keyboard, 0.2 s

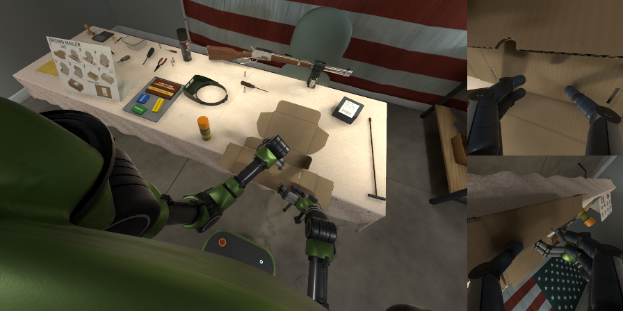R 233 746 269, -44 43 79, -83 -53 -17, 64, tips 0 -44 146, 12 38 146, -12 38 146. L 192 790 412, 41 91 7, -80 32 51, 61, tips 0 40 146, 12 -38 147, -12 -38 147. Base. Head 24 60. Camera 1563, 0 87 50, 100 0 0

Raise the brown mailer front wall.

R> a9 r4 s18 k5 q1 j3 z5 L> z12
